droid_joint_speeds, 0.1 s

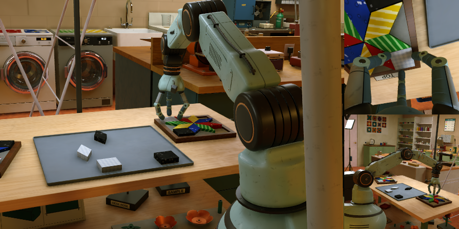R joints 67 55 56 9 67 -53, 235 -612 893, 0 1 -100, 95 -30 -1, 52, tips 0 -35 146, 29 17 146, -29 17 146. Torso joints 244. Base. Camera 82 788 1314, 10 -95 -29, -99 -11 4

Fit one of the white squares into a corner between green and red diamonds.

[0.00, 0.00, 0.00, 0.00, 0.00, 0.00, 0.56, 0.000, 0.000, 0.000, 0.000, 0.000, 0.000, 0.000, 0.000, 0.000, 0.000, 0.000, 0.000, 0.00]
